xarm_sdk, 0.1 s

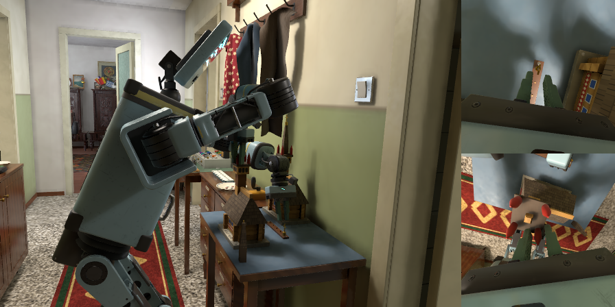R 353 27 293, 0 0 -100, 50 -86 0, 24. L 529 -16 73, 0 -34 -94, -100 0 0, 20. Base. Camera -41 -1168 517, 29 94 -16, 96 -29 3
right.set_servo_cartesian([352.7, 27.4, 292.5, 180.0, 0.0, 30.2])
right.set_gripper_position(187)
left.set_servo_cartesian([529.1, -15.6, 73.5, -179.8, -19.9, -90.1])
left.set_gripper_position(157)
base.move(0.0, 0.0, 0.0)

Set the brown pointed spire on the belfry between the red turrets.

right.set_servo_cartesian([352.7, 27.4, 305.5, 180.0, 0.0, 30.2])
left.set_servo_cartesian([529.0, -15.6, 73.5, -179.8, -19.9, -90.1])
